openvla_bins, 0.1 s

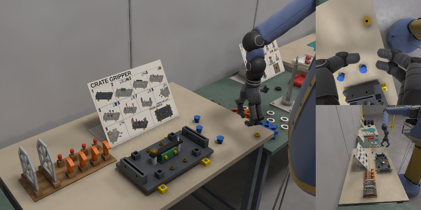R 390 68 1501, -2 86 50, 31 48 -82, 36, tips 0 -30 159, 15 28 160, -15 28 160. Base. Camera 919, 1 -86 -50

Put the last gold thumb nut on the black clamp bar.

142 130 138 129 110 117 60 128 128 128 128 128 128 128 128 128 128 128 128
